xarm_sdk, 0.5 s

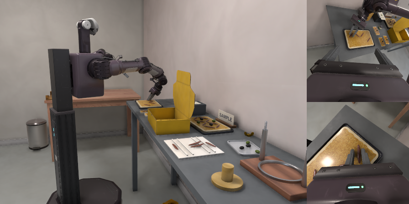R 610 74 35, -23 55 -80, 92 39 0, 21. L 471 226 233, 42 -66 -62, -65 -70 31, 110. Base. Camera -441 -1415 394, 58 79 -21, 81 -59 1
right.set_servo_cartesian([610.2, 74.1, 34.7, 179.7, -36.7, 113.0])
right.set_gripper_position(162)
left.set_servo_cartesian([470.6, 226.3, 232.9, 153.7, -46.2, -23.4])
left.set_gripper_position(850)
base.move(0.0, 0.0, 0.0)

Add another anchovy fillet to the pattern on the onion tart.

right.set_servo_cartesian([610.2, 74.0, 46.8, 179.8, -36.7, 113.0])
left.set_servo_cartesian([470.6, 226.5, 232.8, 153.8, -46.3, -23.4])
base.move(-0.1, 0.0, 0.0)
